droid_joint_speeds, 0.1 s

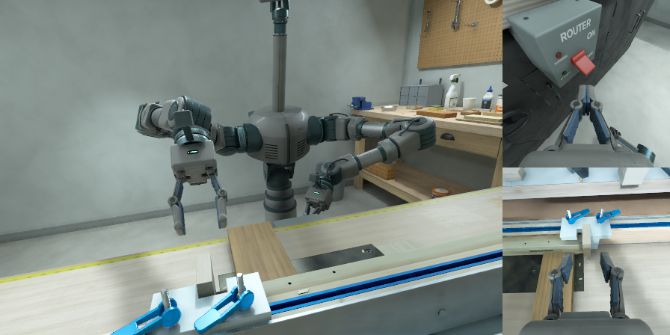R joints 138 45 -118 77 -96 48 -143, 766 -340 1021, 79 0 -61, 0 -100 0, 48. L joints 108 31 -114 132 13 -47 87, 469 -60 785, 54 -67 -51, -78 -63 0, 0. Torso joints 171. Base. Camera 1113 -317 1204, -94 16 -30, 19 98 -8

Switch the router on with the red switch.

[0.00, 0.00, 0.00, 0.00, 0.00, 0.00, 0.00, 0.50, 0.00, 0.00, 0.00, 0.00, 0.00, 0.00, 0.00, 1.00, 0.000, 0.000, 0.000, 0.00]
